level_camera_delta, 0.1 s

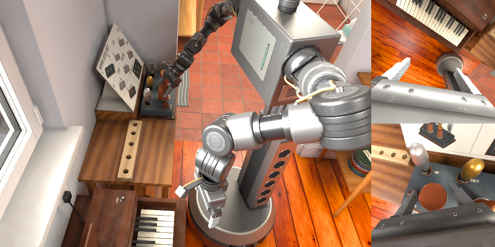R -60 1073 1256, -55 80 -25, -43 -1 90, 82. L 105 775 423, 0 100 0, -28 0 96, 110. Base. Camera 1941, 5 73 69, 100 -6 0

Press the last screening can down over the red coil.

R512468504500500500500 L500500500 B500500500
